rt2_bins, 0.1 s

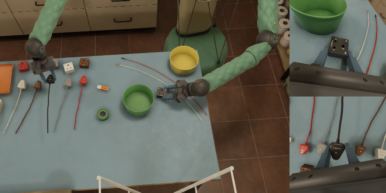R 544 -1065 120, 26 3 -97, 13 -99 0, 39. L 704 -490 21, -33 -74 -59, -91 41 0, 49. Camera 1424 -765 1484, -44 10 -89, 22 98 0

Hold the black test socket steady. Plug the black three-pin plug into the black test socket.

0 131 138 132 128 127 127 187 128 128 128 128 128 128 163
